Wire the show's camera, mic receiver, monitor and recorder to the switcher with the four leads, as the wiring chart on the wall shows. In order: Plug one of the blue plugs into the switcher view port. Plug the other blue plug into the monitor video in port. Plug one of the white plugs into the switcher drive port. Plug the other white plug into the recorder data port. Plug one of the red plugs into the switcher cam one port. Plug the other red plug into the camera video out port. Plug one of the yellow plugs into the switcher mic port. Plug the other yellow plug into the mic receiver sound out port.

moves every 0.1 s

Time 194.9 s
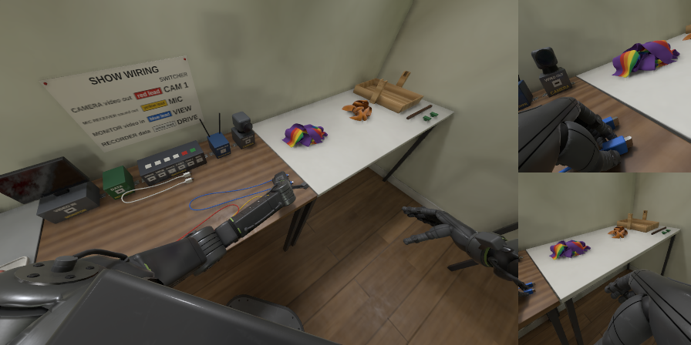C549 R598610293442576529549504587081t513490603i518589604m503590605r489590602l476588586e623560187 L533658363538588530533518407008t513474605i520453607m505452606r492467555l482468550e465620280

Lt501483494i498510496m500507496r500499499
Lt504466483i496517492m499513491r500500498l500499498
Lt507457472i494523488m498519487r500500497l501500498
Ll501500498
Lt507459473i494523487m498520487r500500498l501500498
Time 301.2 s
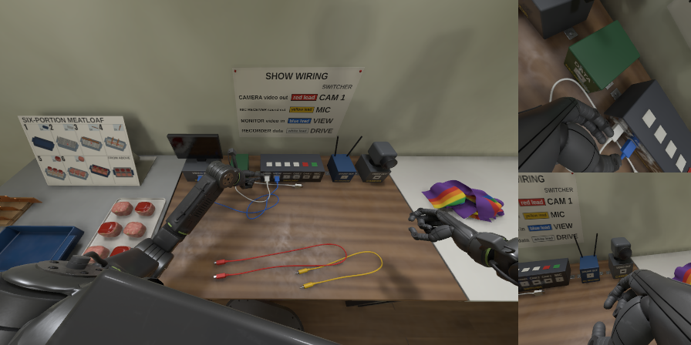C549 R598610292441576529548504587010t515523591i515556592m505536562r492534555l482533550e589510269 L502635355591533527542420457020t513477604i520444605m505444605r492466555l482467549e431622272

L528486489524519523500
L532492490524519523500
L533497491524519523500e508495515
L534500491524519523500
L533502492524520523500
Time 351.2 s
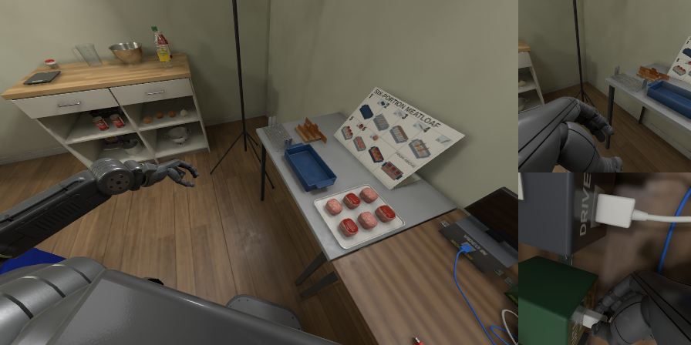C549 R685652249523510597503599489005t511528604i519545606m505544606r492534549l485529551e600612197 L448611331566575497501496400027t512481605i520441605m505441605r492466555l482467550e378576246

R497501499
hold
hold
R498500499
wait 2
Rt504530487i498491496m499491494r500500504l499503498
R499500499t501498500i501511500m500511499l498504500
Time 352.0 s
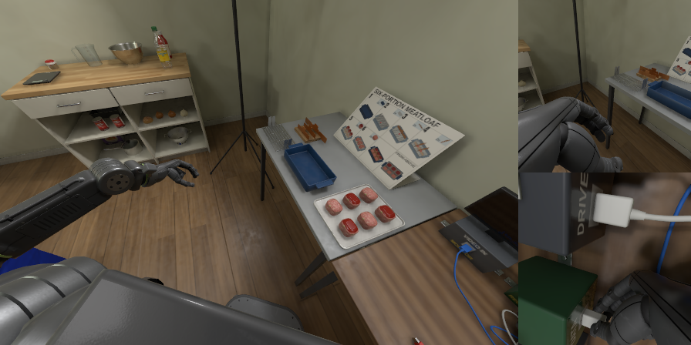C549 R684652249524510597503599489005t512528604i520546606m505545606r492533551l484531550e599613196 L448611331566576497501496400027t512481605i520441605m505441605r492466555l482467550e377576246

R499499499t501495500i501514499m500515499
R499498499t501494500i500514498m500515498r500500502l500501500
Rt501494500i500506499m500514499r500500502l500501500
Rt500498500i500499501m499513500l499500500
Rm499512501l499500500
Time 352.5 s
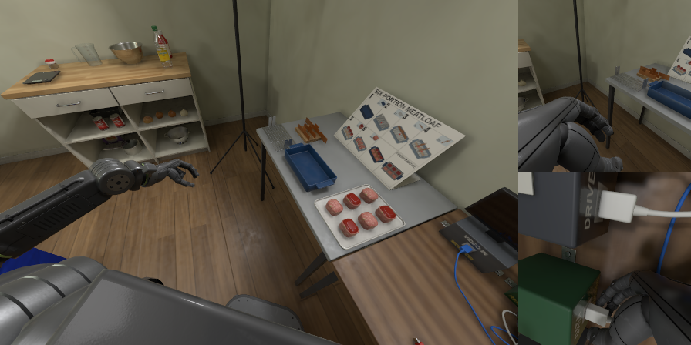C549 R685651249523510597504599489021t513522604i520558605m505554603r492534555l482533550e600612196 L448611331566575497501496400027t512481605i520441605m505441605r492466555l482467550e378576246

Rm499512502r499500501
Rt500501500l501500500
Rm500512502
R499504495m500512502
R497498484
R495489472m500511502
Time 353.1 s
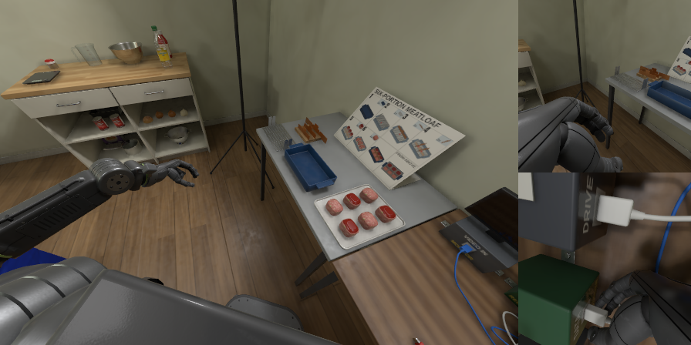C549 R684650247523510597504599489022t513523604i520556606m505559605r491533555l482533550e600612195 L448611331566575497501496400027t512481605i520441605m505441605r492466555l482467550e378576246

R491473467e489494467
R488457470e488485454
R478451476m500495500e484482448
R469454480m500491500e477486451
R461467483m500491499e470491458
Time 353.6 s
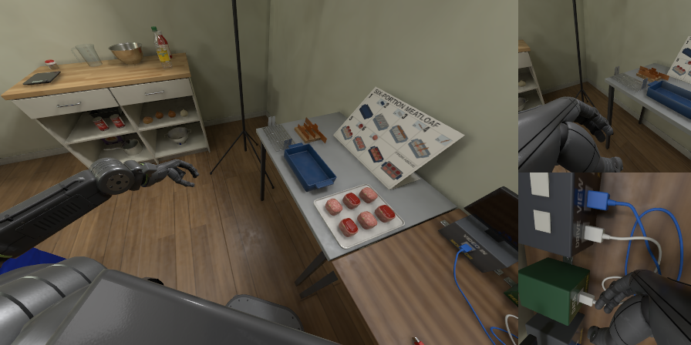C549 R677635237524511596503599488022t513523604i520556606m505560606r491533555l482533550e594608180 L448610331566575497501496400027t512481605i520441605m505441605r492466555l482467550e378576247

R461480485e469491462
R470490489e477492472
Rm500499500e487494483
hold
hold
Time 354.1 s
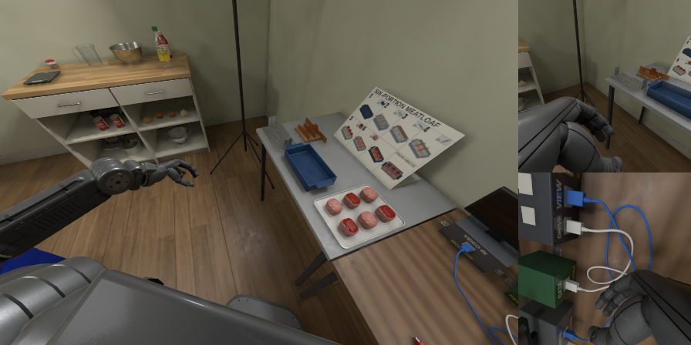C549 R668632234524510597503599489021t513523604i520556606m505556605r491533555l482533550e586606170 L448610331566575497501496400027t512481605i520441605m505441605r492466555l482467550e378576247

hold
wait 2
R499501504499498498500
R496504514497494494500
R492507529494488488500
R485511548491481480500
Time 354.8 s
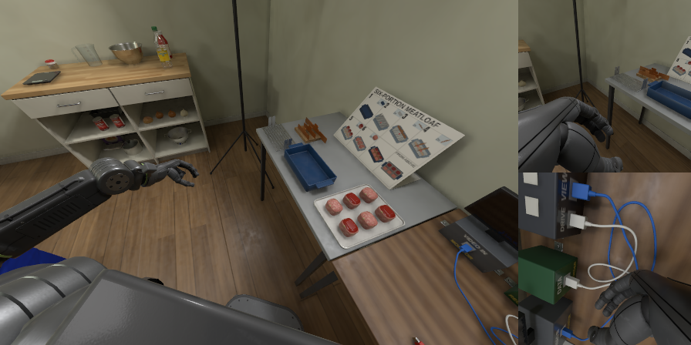C549 R667633237519511597509599487020t513523604i520556606m505556605r491533555l482533550e586606170 L448610331566575497501496400027t512481605i520441605m505441605r492466555l482467550e378576247

R477513566488473471500
R466512584486464462500
R452509598486456453500
R432509604487448446500
R407513601488442443500
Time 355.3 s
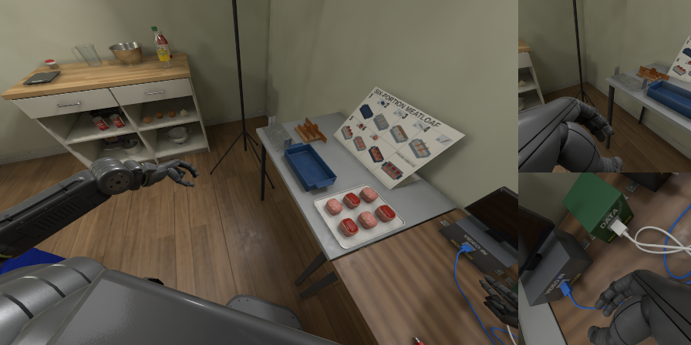C549 R652638269482529594562577488020t513523604i520556606m505556605r491533555l482533550e591609178 L448610331565576497501496400027t512481605i520441605m505441605r492466555l482467550e378576246

R381517592490438441500
R358513581495435440500
R341504568502433439500
R331494552509434442500
R329493531510441449500e476520516
